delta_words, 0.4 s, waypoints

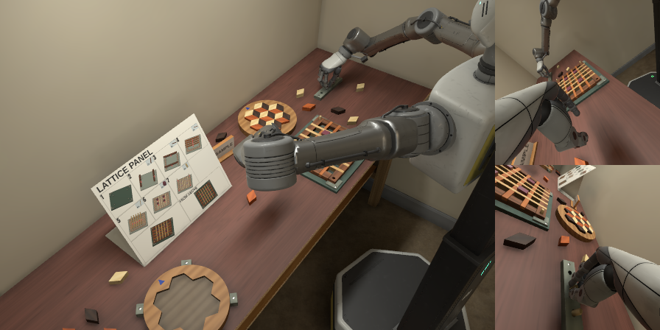R 334 1129 1600, -7 100 6, -93 -5 -37, 2, tips 17 40 134, 26 57 136, 7 58 136, -11 44 71. L 75 1033 948, 3 100 4, -63 5 -78, 21, tips 14 -25 134, 17 -77 136, 7 -47 80, -11 -43 71. Base. Camera 1966, -1 71 70, 100 2 0

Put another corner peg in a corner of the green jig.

R up 5 close 2t501510498i499498498m499498498r500500495 L right 0 close 1t500500500i500500500m500500500r500500499 B500500500
